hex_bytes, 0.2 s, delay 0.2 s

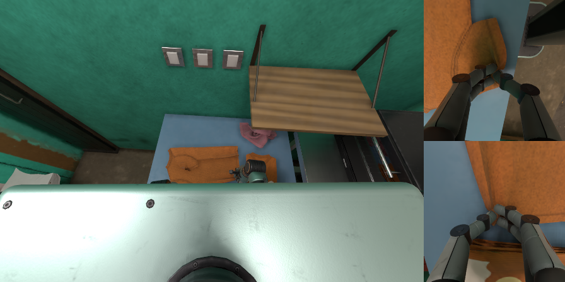R 147 845 166, -17 98 2, 0 -2 100, 0, tips 0 -5 146, 12 7 148, -12 11 146. L -171 836 78, 15 99 2, 0 2 -100, 0, tips 0 6 146, 12 -4 148, -12 -6 147. Base. Head 0 65. Camera 865, 0 90 43, 100 0 0

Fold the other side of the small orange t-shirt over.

8008197C88837FE817FFF80078E85580085F83580086282E8207A37527A182D7F2FFF800800800800800800800800800800800800800800
